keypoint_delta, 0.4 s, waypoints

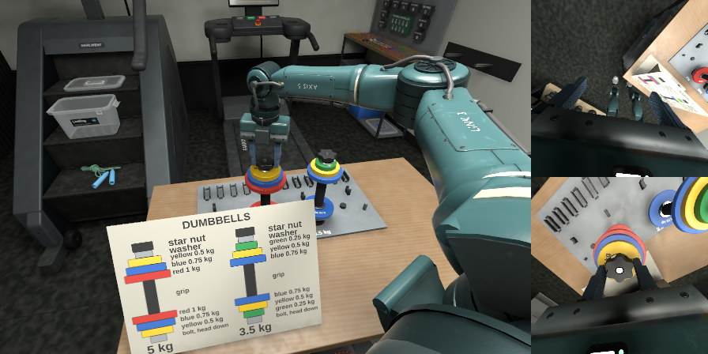R 0 392 554, 0 100 1, 98 0 -18, 48. L -451 162 225, 0 100 0, 81 0 59, 110. Base. Head -36 39. Camera 658, 0 63 78, 100 0 0

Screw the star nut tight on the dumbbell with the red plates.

R502500500510499515480501484 L500500500 B500500500
